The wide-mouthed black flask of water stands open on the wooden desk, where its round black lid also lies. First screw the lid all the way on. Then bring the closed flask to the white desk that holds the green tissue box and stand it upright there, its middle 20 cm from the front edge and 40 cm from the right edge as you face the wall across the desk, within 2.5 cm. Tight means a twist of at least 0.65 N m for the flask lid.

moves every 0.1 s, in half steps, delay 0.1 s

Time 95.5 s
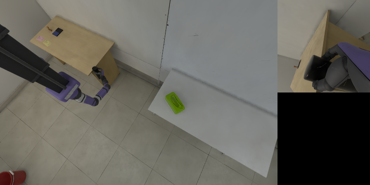C569 R326855464409490541537532588060t515507623i523580623m507584623r492529564l483531556e344832347

R489496509
R482496516
R479496522
R480494523
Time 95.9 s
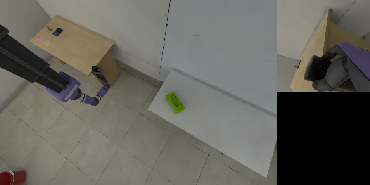C569 R324855466409490541536532588060t515507623i523580623m507584623r492529564l483531556e344832348

R483494521
R481494518
R478492517t502541489i498475496
hold
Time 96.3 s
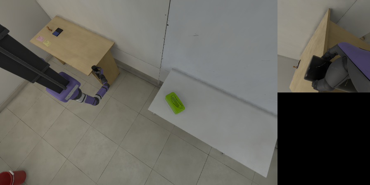C569 R324856468409491542537532587060t516507623i523579623m506583623r492529564l483531556e345832350

hold
R475490514
hold
R474490515
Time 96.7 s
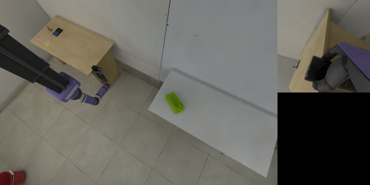C569 R324856468409492542537532587060t514506623i523579623m506583623r492529564l483531556e345832350

R472492519507496505500
R470490523512492509500
R468490527515490509500
R467490529515492509500
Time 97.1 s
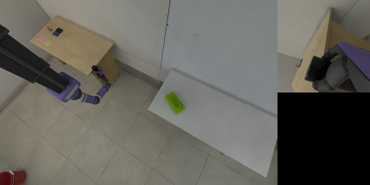C569 R324855468408488538533529590059t514506623i522579623m506582623r492529564l483531556e346831353

R463490531515492509500
R462488532512492509500
R461486531509494508500
hold
